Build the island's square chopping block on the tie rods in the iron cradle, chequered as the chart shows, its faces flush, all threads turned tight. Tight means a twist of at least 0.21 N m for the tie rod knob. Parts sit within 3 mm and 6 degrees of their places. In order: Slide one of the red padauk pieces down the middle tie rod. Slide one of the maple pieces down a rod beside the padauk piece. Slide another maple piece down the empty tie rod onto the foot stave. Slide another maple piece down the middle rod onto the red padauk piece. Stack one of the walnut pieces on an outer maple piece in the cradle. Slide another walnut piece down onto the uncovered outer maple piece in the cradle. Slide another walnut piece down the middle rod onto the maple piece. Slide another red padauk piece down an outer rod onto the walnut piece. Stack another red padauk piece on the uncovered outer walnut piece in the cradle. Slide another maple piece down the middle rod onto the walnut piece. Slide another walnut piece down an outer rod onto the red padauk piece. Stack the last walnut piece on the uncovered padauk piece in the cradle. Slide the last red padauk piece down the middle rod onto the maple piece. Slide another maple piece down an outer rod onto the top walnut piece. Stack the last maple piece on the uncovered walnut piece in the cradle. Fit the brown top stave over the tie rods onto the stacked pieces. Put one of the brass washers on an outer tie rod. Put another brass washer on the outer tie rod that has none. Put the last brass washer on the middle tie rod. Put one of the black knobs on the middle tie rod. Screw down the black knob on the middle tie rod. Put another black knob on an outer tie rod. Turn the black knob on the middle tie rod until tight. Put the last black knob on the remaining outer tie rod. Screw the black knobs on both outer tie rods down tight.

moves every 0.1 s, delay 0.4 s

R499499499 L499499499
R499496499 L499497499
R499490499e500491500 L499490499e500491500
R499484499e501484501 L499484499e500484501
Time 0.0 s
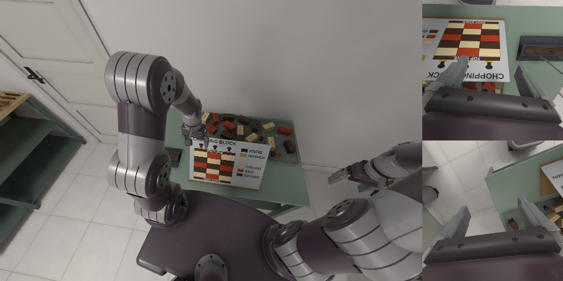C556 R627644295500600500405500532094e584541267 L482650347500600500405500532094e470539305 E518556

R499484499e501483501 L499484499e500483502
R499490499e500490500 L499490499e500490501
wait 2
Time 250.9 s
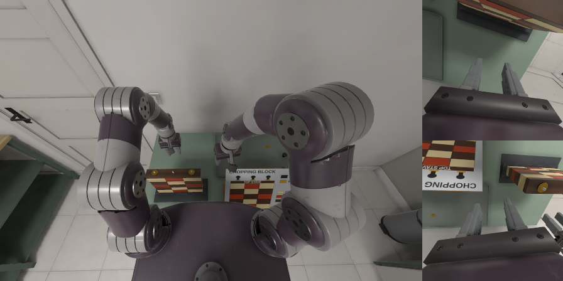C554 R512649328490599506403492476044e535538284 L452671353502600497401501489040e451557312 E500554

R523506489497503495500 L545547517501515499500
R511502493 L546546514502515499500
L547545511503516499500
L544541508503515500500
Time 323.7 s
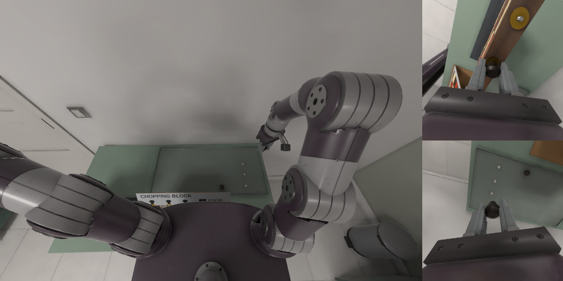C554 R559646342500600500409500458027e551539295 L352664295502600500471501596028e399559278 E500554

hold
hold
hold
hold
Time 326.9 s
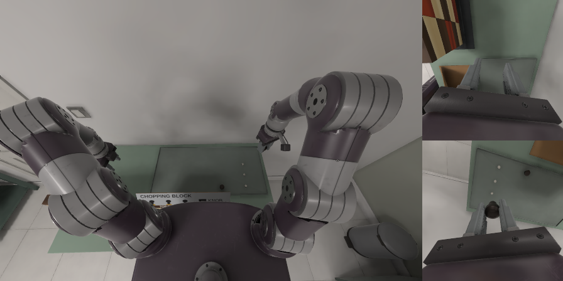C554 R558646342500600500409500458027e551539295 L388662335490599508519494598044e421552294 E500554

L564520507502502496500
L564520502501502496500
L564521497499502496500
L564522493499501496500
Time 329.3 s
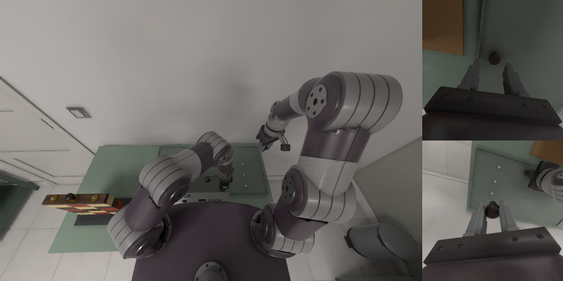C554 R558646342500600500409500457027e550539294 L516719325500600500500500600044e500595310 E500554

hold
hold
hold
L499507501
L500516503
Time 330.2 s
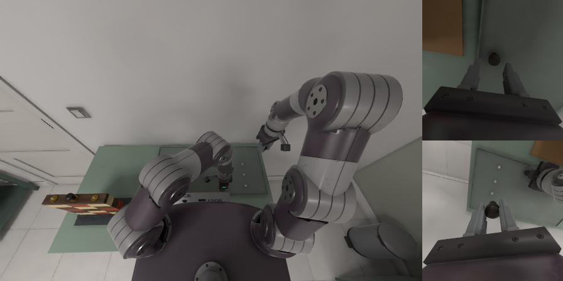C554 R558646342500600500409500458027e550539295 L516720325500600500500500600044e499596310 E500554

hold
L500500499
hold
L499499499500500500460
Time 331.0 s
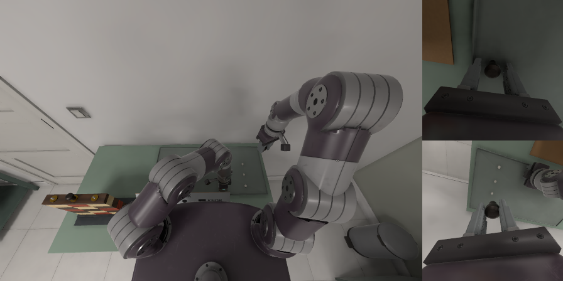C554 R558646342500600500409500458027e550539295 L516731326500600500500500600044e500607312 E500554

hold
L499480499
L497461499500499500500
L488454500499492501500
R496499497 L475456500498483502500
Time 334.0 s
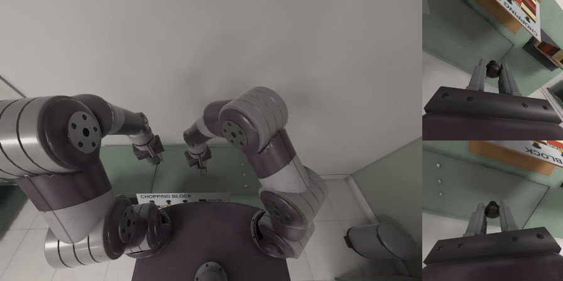C554 R486657326500600500410500457027e516546293 L442642326500600500409500458027e449535277 E500554

B491533501
B489540501
B487547501
L499499498 B486553501
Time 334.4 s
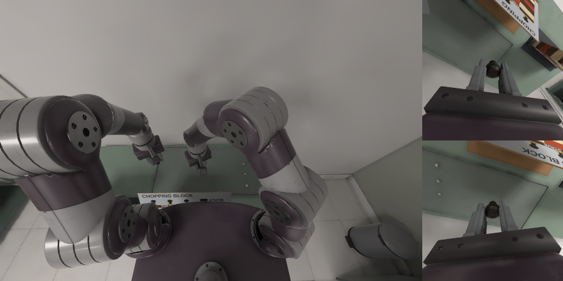C554 R486657326500600500410500457027e513546293 L442642326499600500410499457027e446535276 E500554

B485558501
B484561501
B483564501
B482566502
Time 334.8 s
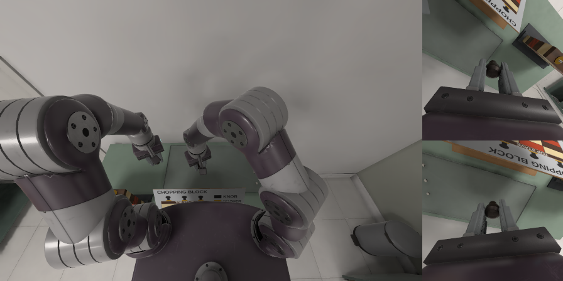C554 R486657326500600500410500457027e515546293 L442642326500600500410500457027e449535277 E500554

B482566502
B482565501
B483563501
B484560502
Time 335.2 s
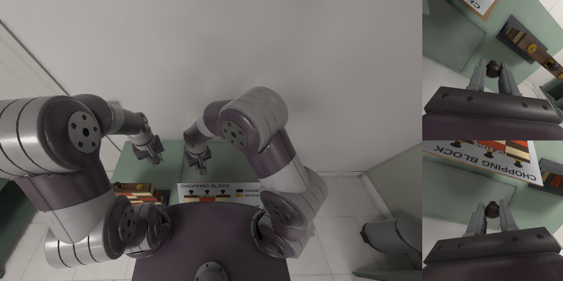C554 R486657326500600500410500457027e515546293 L442642326500600500410500457027e449535277 E500554

B485556502
B487551501
B488545501
B490538501
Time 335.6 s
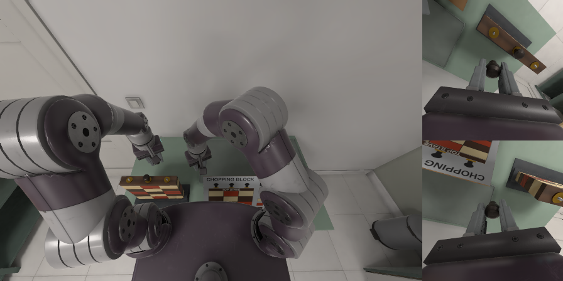C554 R487657326501600500410500457027e517546294 L442642326500600500410500457027e450535277 E500554

B492531500
B494522500
B496514500
B499506500
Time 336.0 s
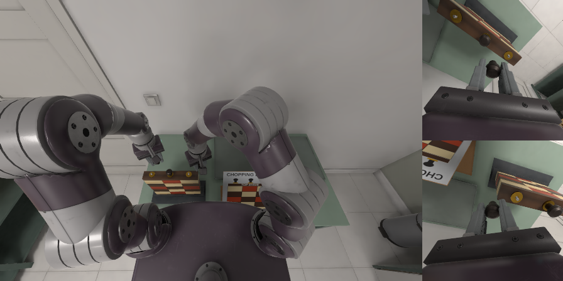C554 R487657326501600500410500457027e517546293 L443642326500600500410500457027e450535277 E500554

hold
hold
hold
hold
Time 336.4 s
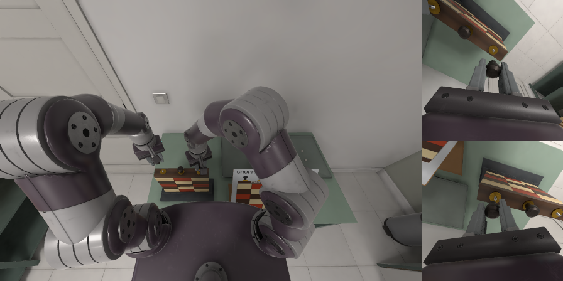C554 R487657326501600500410500457027e518546294 L443642326500600500410500457027e451535277 E500554

hold
hold
hold
hold
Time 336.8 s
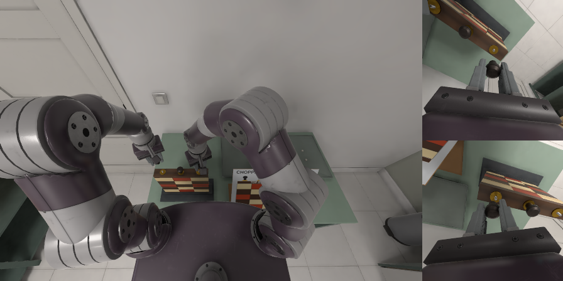C554 R486657326500600500410500457027e515546293 L442642326500600500410500457027e448535277 E500554

hold
hold
hold
hold
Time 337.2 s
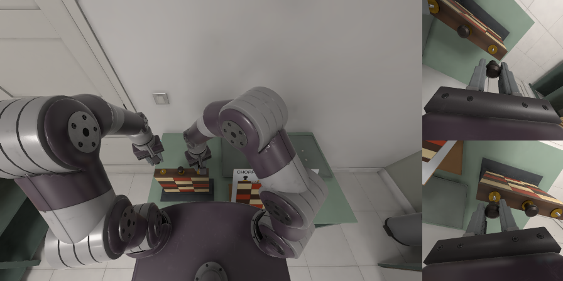C554 R486657326500600500410500457027e516546293 L442642326500600500410500457027e449535277 E500554

hold
Re503504496 L499509499e499508503
L498520500500501500500e497510513
L498526500e496509520
L498526500e495508522
L499521499e496508516
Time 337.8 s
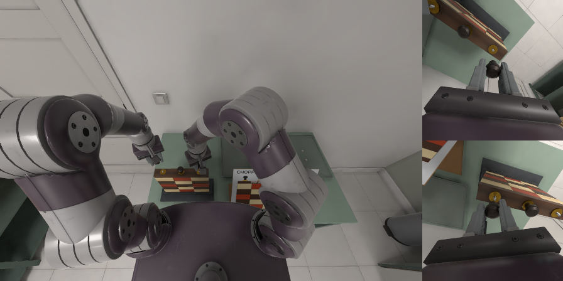C554 R486656326500600500410500457027e516546293 L442642326500600500410500457027e449535277 E500554

L500512499e498505510
L501505498e499502505
Le500501501
hold
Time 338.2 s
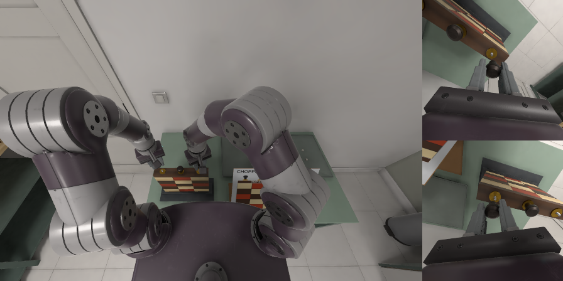C554 R486655326500600500410500457027e517545292 L441652326500600499409500458027e447538285 E500554

hold
hold
hold
L502499499
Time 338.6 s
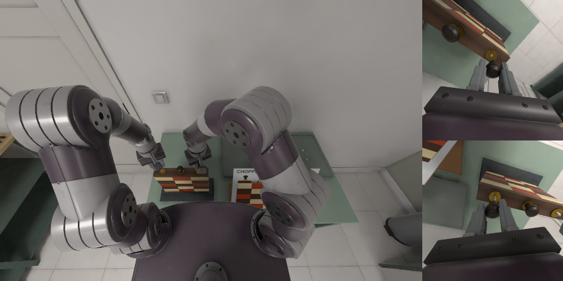C554 R486655326500600500410500457027e517545292 L441655326500600500409500458027e447539288 E500554

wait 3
R499506497501501501500 L504506498501501500500
R497512495 L506513496502501500500
R498510496501501501500 L504511497
R500505498 L502505498
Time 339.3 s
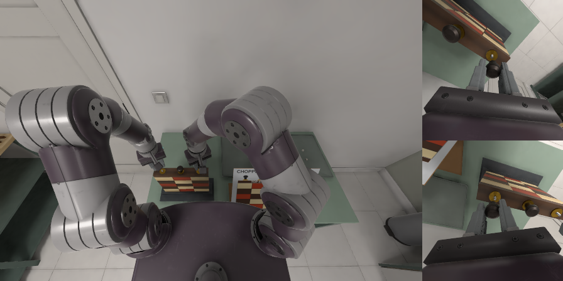C554 R486655326500600500410500457027e517545292 L441654326500600500409500458027e447539288 E500554

R501504498 L501504499
R501505499 L501505499
R501504499 L501503499
R501501499
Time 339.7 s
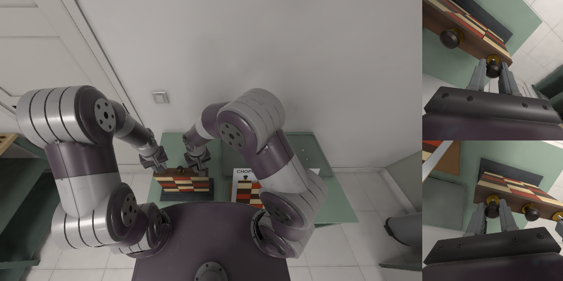C554 R485659325499600501409500458027e515547293 L442659325500600501409501459027e447541290 E500554

hold
L501502499
L501501499
L501495499501500500500
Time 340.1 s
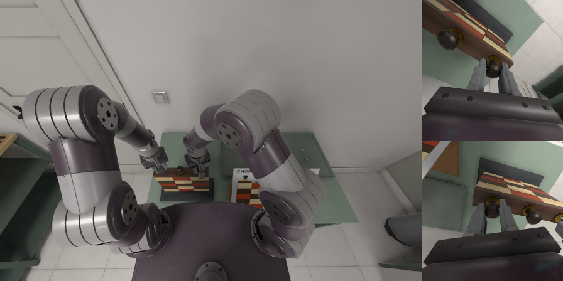C554 R485661325499600501409500459027e514548294 L442660326500600502409501459027e447542291 E500554

L501489499
L501489498
hold
hold
L501499500
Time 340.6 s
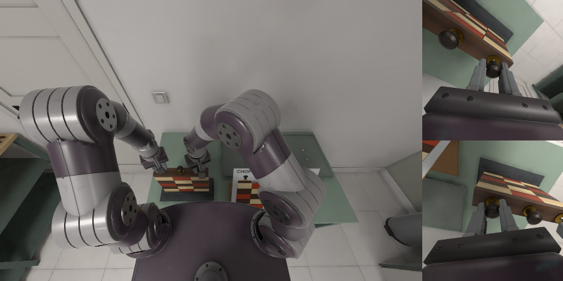C554 R485661325499600501409500459027e514548294 L442659325500600503409501459027e447541290 E500554

hold
hold
L501502499
L500505500
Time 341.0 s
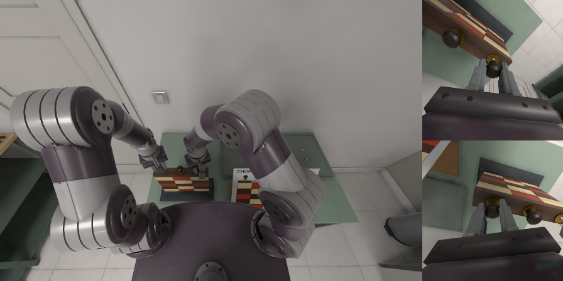C554 R485661325499600501409500459027e514548294 L442657325500600502409501459027e447540288 E500554

L500504500
L501503499
L501504498
L501506499
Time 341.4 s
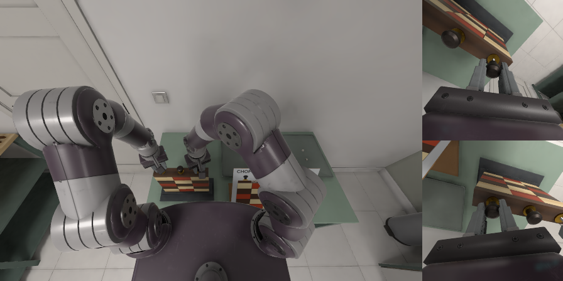C554 R485661325499600501409500459027e514548294 L442658325500600502409501459027e447540289 E500554

hold
hold
hold
R501502499 L501502499
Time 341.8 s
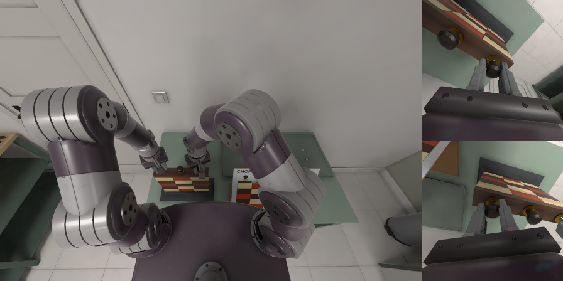C554 R485661325499600501409500459027e514548294 L442660326500600502409501459027e447542291 E500554

R501504499500501500500 L501504499500503499500
R501503499500508500500 L502503500500522499500
R501503498500516500500 L502501499500542500500
R501503499500519500500 L502501499500551500500
R501503499500520500500 L502501499500553500500
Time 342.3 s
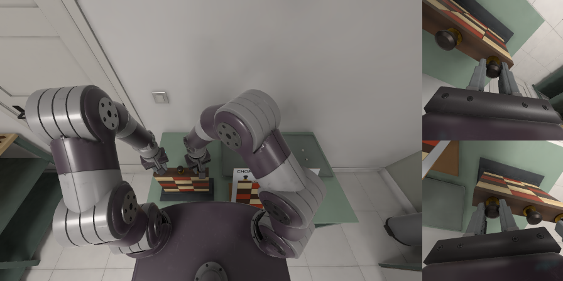C554 R485661325499600501409500459028e514548294 L442662326500600502409501459027e447542292 E500554

R501503499500520500500 L502501499500553499500
R501503499500520500500 L502501499500553499500
R501503499500520500500 L502501499500553500500
R501503499500521500500 L502501499500553500500
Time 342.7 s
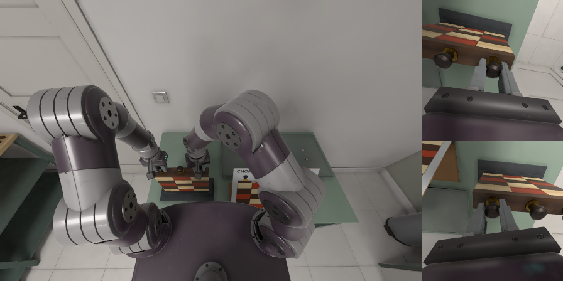C554 R485661325499600502403500477027e514548295 L442662326501600502401501510027e446543293 E500554

R501503499499521500500 L502501499500553499500
R501503499499520500500 L502501499500554499500
R501503498500520500500 L502501499500553500500
R501503498500520500500 L502502499500554500500
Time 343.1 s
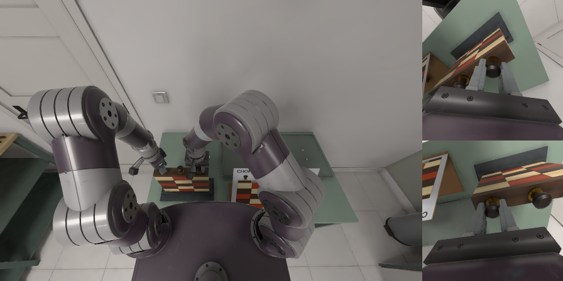C554 R485661325500600502400500507027e513548294 L442662326502600500438501578027e446543293 E500554

R501503499500520500500 L502502499500553500500
R501503499499520500500 L502502499500553500500
R501503498499520500500 L502502499500553500500
R501503498500519500500 L502502500500549499500
